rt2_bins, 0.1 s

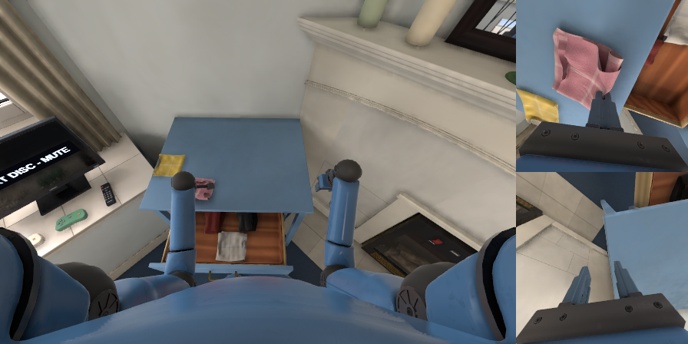R 489 -276 287, 27 0 -96, 0 100 0, 44. L 484 298 220, 23 20 -95, -97 0 -24, 3. Base. Head 0 56. Camera 101 0 987, 56 0 -83, 0 -100 0

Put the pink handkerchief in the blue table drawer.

0 128 128 128 128 128 128 136 127 128 128 128 128 129 244 128 128 128 128 128
